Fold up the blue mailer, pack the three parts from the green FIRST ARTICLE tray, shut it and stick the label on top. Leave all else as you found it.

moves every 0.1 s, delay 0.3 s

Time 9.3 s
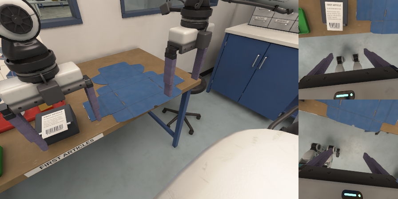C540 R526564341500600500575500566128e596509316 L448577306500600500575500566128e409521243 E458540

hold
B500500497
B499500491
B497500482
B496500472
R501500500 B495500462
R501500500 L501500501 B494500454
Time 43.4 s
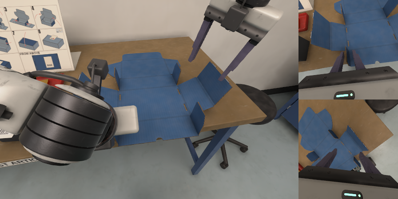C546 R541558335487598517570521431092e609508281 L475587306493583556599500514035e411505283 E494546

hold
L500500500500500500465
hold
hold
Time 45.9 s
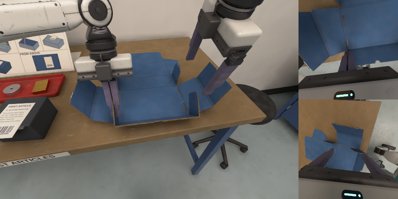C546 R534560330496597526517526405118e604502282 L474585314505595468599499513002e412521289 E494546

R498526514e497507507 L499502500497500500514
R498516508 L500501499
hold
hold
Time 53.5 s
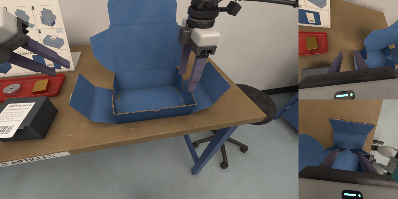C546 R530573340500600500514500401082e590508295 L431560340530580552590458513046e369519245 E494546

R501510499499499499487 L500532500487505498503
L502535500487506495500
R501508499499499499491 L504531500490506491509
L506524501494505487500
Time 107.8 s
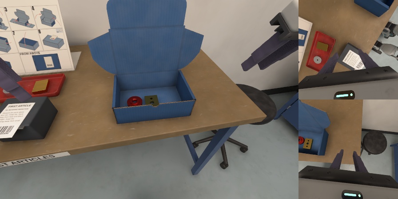C546 R572554332495590542599500513040e629515255 L409562323503599511573505432084e372518252 E494546

L487500553502490500500e527496535
L486501551503489500500e529497534
L480503541503487500500
L472505524503486500500
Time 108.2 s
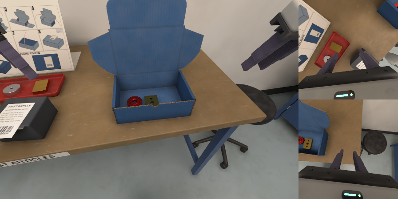C546 R572554332495590542599499513040e629515255 L402562345503599512583504445087e382515266 E494546

L468507497503486499500
L468508472503488499500
L468508460503489500500
L469508458502490499500
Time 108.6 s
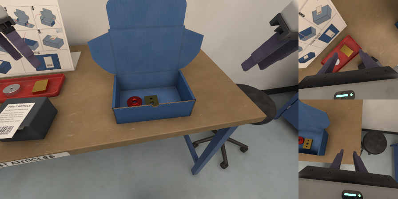C546 R572554332495591542599500513040e629515255 L388565352501599516594504465087e386517271 E494546

L470508459501490499500e473509455
L470508458501490499503e478508457
L470508458501490499500
L469509458501490498500
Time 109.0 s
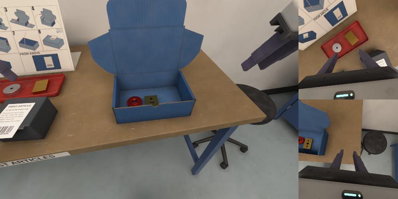C546 R572554332495591542599500513040e629515255 L374568334499598520598505481087e371521250 E494546

L469509458501490498500
L469509457500490499500
L469508458500490499500
L469508458501490499500
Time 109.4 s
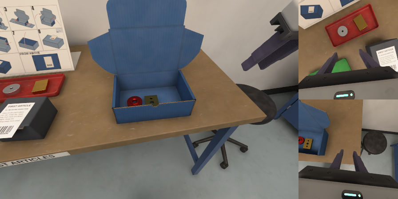C546 R572554332495591542599500513040e629515255 L360572315498597522600503497090e363528231 E494546

L469509458501490499500
L470508458501490499500
L471507462500491499500
L476507467500492499500
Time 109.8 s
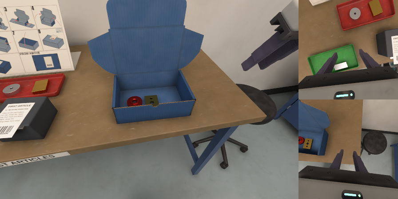C546 R572553332495591542599500513040e629515255 L348575298496597523599501510090e362536213 E494546

L486505481500495500500
L496502494
L500500500
hold
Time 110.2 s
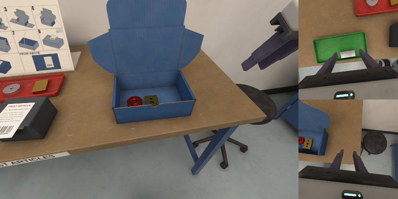C546 R572553332495590542599500513040e629515255 L338578285495597524598500522090e363541203 E494546

L500501500
L500510500
L500520499
L500525499500499500500e502506494
L500523500e502507494
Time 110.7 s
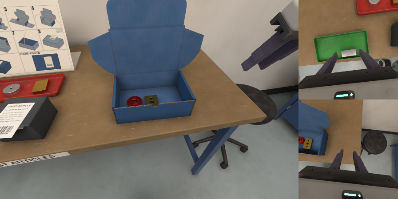C546 R572554332495590542599500513040e629515255 L338579285494597524598500521090e363542202 E494546

L500517501
L500512500
hold
hold
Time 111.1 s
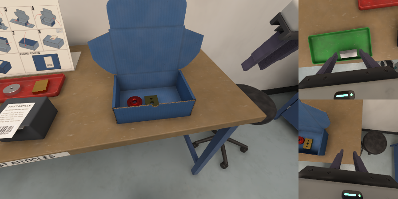C546 R572554332495590542599500513040e629515255 L338589285494597523597500522090e364544200 E494546

L500500500
L500500500500500500460
L500500500500500500460
L500500500500500500460
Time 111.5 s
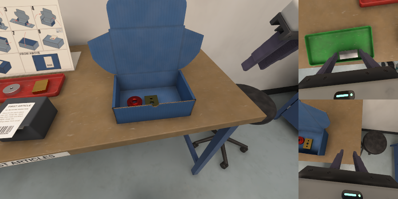C546 R572554332495591542599500513040e629515255 L338591285494597524597500522090e364544199 E494546

L500500500500500500460
L500500500500500500490
L500500500500500500490
L500500500500500500490
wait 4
L502477501500501500500
L506456503500502500500
L522457509500506500500
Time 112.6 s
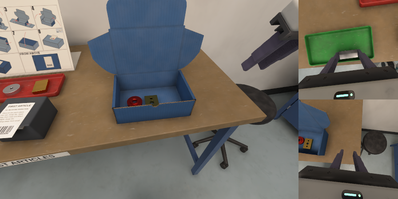C546 R572554332495591542599500513040e629515255 L338591285494597524597500522076e364544199 E494546

L537470515500510500500
L546481519500513500500
L550487521500514500500
L551489521500514500500
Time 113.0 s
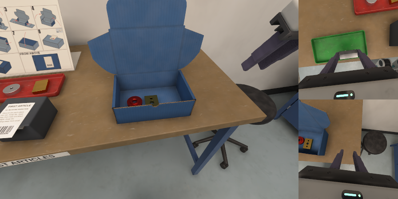C546 R572554332495591542599500513040e629515255 L347575288496597524599501514076e363540205 E494546

L551489521500514499500
L550489521500514499500
L550490521500515499500
L550490520500515499500e502484527
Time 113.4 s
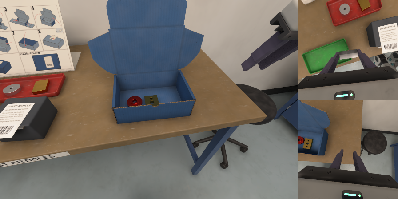C546 R572554332495591542599500513040e629515255 L367571296500597524600501495076e362536213 E494546

L550489520501514500500e503481527
L551490519501514500500
L552493517500514499500
L552496516500514499500
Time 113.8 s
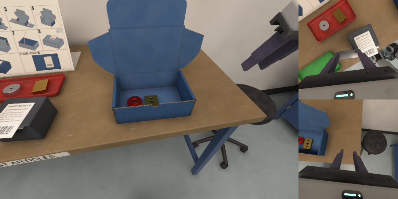C546 R572554332495591542599499513040e629515255 L389566305506597523596500473076e362529226 E494546

L553498514500514500500
L554499513501514500500e514483532
L554500512501514499500
L553500511500514499500
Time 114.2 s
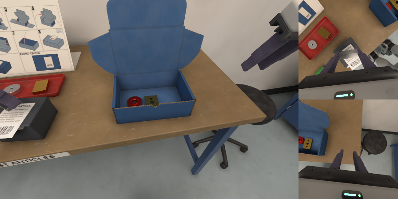C546 R572554332495591542599499513040e629515255 L412564313511597521588500453076e367522241 E494546

L553500511500514499500
L553501512500514500500e525488535
L553501511501514500500e528489534
L553500511501514499500e530492533
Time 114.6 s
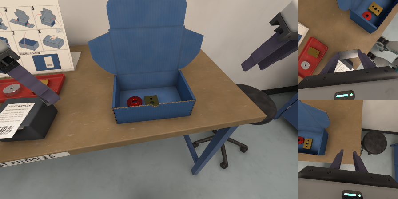C546 R572554332495591542599499513040e629515255 L436564318515597518576500435076e375516257 E494546

L553500512500514499500e533494532
L553500512500514500500e536493530
L553501511501513500500
L553500511501513499500
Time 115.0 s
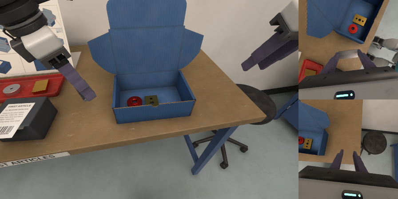C546 R572554332495591542599499513040e629515255 L460565322519597514560500420076e389512272 E494546

L553500511501514499500
L553501511500514499500e546500521
L553501511501514500500
L552501512501514500500
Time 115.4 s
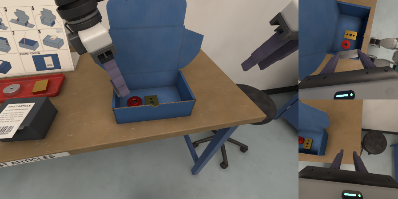C546 R572554332495591542599499513040e629515255 L484566327521597510542500409076e408511284 E494546

L549504511501513499500
L536520509501509499500
L521537506501505500500e516517506
L509548503e504521506
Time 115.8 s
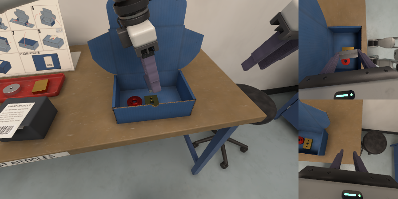C546 R572553332495591542599500513040e629515255 L510567332523597504518499402076e431513291 E494546

L501550501e496523505
L498538500e494518503
L498521500500500499510e496510502
L499508500500500500509
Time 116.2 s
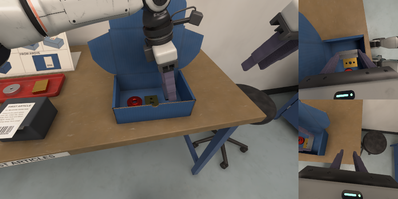C546 R572554332495590542599500513040e629515255 L516584334523597503514500401076e436522294 E494546

hold
hold
L499501500500500500500
hold
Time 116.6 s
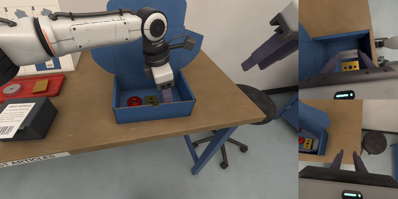C546 R572554332495590542599500513040e629515255 L516592334524597504514500401083e435525295 E494546

hold
L500500500
hold
hold
